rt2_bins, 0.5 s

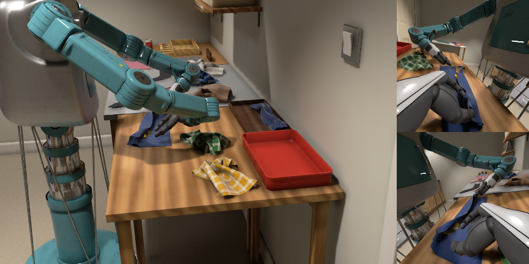R 349 -132 43, -82 6 -57, 7 100 0, 21, tips 15 22 124, 15 72 125, 6 43 74. L 368 125 45, -80 6 -60, 8 100 -1, 21, tips 15 -22 125, 15 -72 125, 6 -43 74. Base. Camera 225 -1583 603, 17 92 -37, 98 -19 -3

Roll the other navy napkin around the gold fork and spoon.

0 137 126 134 125 86 129 199 128 128 128 128 128 128 128 128 128 139 129 133 125 89 130 201 128 128 128 128 128 128 128 128 128 128 128 128
